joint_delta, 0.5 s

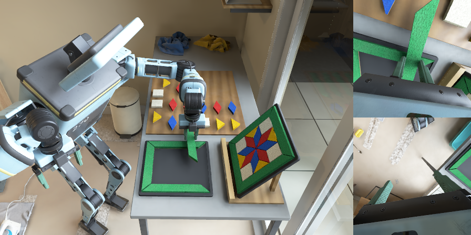R joints 149 72 -77 129 -58 112 -103, 332 -317 251, 0 0 -100, 20 98 0, 110. L joints 110 40 -73 103 83 -101 4, 518 198 57, -2 0 -100, 83 56 -2, 34. Torso joints 329. Base. Camera 927 -615 988, -38 64 -67, 86 51 0

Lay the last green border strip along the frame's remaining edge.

R501500501499501501500500 L536313480227457519376494 B500500500
